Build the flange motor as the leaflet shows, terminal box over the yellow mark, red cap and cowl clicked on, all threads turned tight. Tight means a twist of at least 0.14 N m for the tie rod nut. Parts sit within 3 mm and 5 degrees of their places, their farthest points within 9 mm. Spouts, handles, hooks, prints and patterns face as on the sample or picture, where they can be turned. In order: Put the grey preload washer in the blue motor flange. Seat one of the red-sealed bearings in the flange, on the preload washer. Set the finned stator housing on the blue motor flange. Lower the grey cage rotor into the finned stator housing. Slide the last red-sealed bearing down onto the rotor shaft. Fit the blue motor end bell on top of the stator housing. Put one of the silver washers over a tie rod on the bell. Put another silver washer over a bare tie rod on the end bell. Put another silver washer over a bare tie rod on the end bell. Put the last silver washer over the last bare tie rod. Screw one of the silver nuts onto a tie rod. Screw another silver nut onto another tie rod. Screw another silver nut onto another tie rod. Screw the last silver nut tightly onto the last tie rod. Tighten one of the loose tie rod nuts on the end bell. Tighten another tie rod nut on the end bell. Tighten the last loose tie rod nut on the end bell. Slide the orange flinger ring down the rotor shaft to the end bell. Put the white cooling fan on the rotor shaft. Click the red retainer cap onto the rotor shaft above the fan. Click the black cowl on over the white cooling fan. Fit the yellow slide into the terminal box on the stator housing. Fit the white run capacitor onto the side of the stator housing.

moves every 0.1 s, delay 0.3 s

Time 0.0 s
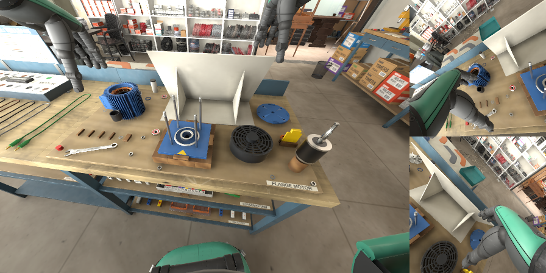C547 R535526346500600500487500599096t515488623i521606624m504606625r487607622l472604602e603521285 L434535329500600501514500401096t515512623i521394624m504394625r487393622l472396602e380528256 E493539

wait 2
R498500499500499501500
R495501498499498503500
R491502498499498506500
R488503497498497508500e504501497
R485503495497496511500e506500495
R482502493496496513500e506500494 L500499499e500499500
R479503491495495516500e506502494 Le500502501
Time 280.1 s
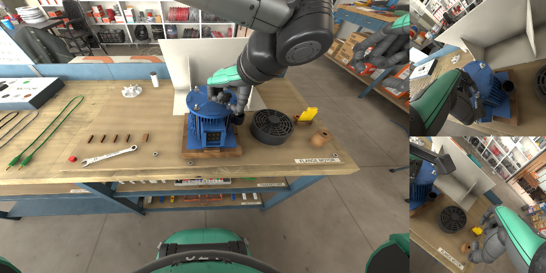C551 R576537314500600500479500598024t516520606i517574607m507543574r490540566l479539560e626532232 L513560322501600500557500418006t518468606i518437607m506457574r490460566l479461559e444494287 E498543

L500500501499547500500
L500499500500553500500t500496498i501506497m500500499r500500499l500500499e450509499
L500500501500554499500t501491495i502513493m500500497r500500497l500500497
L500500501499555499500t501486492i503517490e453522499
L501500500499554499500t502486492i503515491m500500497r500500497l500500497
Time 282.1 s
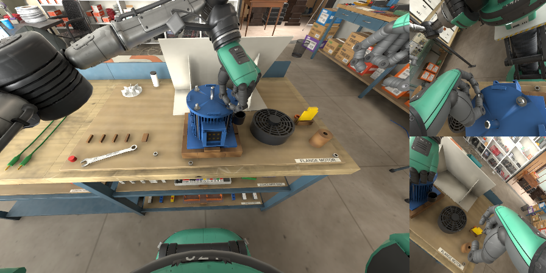C551 R576536313500600500479500598024t516520606i517574607m507543574r490540566l479539560e626532232 L515560323501600500443501582001t518466607i521444609m506456563r491459557l479459551e437528299 E498543

L499500501500458501500t500506500i499493500m500500501r500501502l501500501
L497500500500448501500t500507501i499492500m500501505r500500504l501501504e450494490
L497500500500445500500t500503499i499494499m500500506r500500503l500501503
L498500500500445500500t500499499m500500506r499499504e460480484
L499500500500446500500m500500505r499500504l500500502
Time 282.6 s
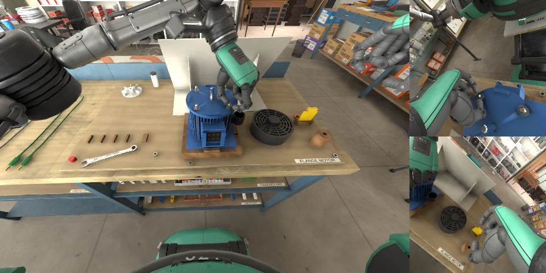C551 R576537313500600500479500598024t516520606i517574607m507543574r490540566l479539560e626532232 L515560323500600500422500563008t517471607i519439609m506456565r491460558l479460552e429528298 E498543

L499499500501448500500m500500503r499499503e481466484
L498500499501450500500r500500502
L498499499500450500500r500500502l500500502e502463488
L499500499500450499500m500500501
L500500499500449500500l500500502e525466495
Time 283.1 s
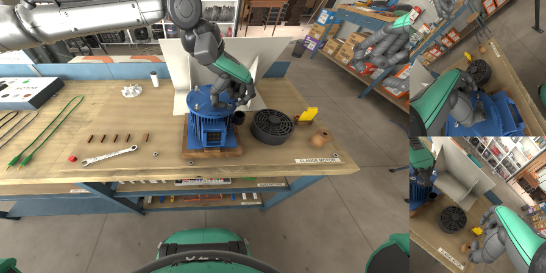C551 R576536313500600500479500598024t516520606i517574607m507543574r490540566l479539560e626532232 L514560324499600500407500463013t517473606i518433608m506457573r490459564l479461557e411512289 E498543

L499500499500447500500
L499499499500446501500
L500499499500445501500i500501500e550479500
L500500499500445501500t500498499i500502499
L500500498500445501500t501493498i501507497m500500498r500500498l501500498
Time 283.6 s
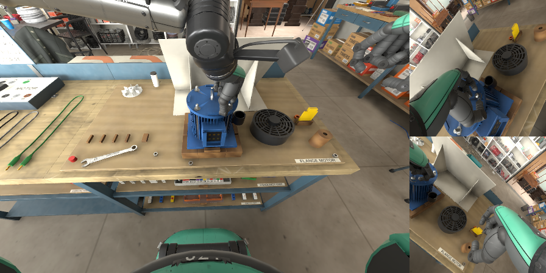C551 R576537314500600500479500598024t516520606i517574607m507543574r490540566l479539560e626532232 L513560323501600500473500404013t517473606i518433608m506457574r490459566l478461559e424497287 E498543

L501499497500459501500t500497499i500503499m500500499r500501500l501500500e540498500
L501499498500480501500t501493498i501506498m500500498r500500498l500500498
Lt499502502i499498502m500500501r500500501l500500501
hold
hold
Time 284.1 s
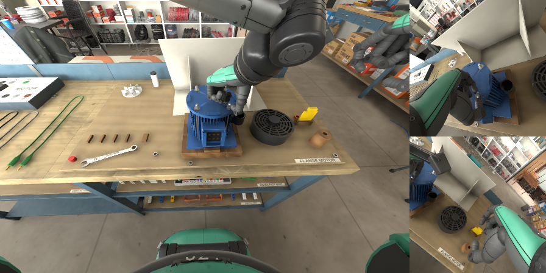C551 R576537313500600500479500598024t516520606i517574607m507543574r490540566l479539560e626532232 L513560323501600501552500415006t518468605i518438606m506457573r490460565l479461558e443493287 E498543

L500500499t500502500
Lt500497500i500503500
L500501499499498500500t500495500i500505500
L499502500499497500500
L499502500500499500500i500505500
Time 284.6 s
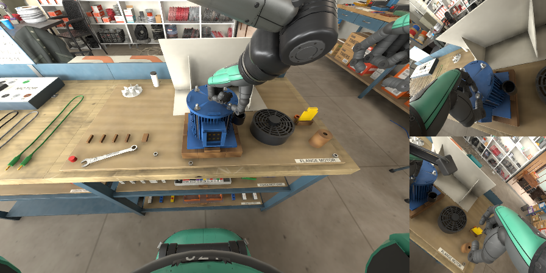C551 R576536313500600500479500598024t516520606i517574607m507543574r490540566l479539560e626532232 L513560322500600501556500417008t517470606i518436608m506457574r490460566l479461559e445493286 E498543

L499501500500507500500t500501500i500501500
L499500501500526500500t501497497i501505497m500500499r500500499l500500499
L499500501500544500500t501491494i502510493m500500497r500500497l500500497e460501499
L499500501500553500500t502487492i503514491l501500497
L500499501500554499500i502512493m500500497r500500497e449514499
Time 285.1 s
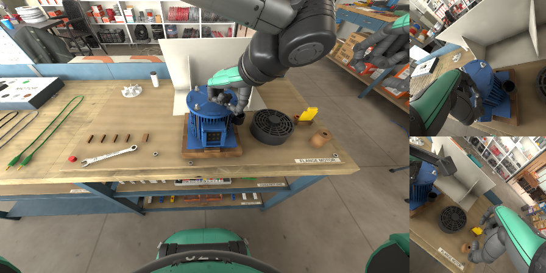C551 R576536313500600500479500598024t516520606i517574607m507543574r490540566l479539560e626532232 L513561322500600500555500416002t517466607i518441608m506457574r490460566l479461559e445493287 E498543

L501499501500554499500t501487494i502513494m500500497r500500497l501499498
L501499500500554499500m500500497l501499498e458524499
L502499500500552499500m500500497r500500497l500500498
L502499500500550499500i497513492m500500497l500500498
L502499500500550499500t505487493m500500497r500499497l500500498
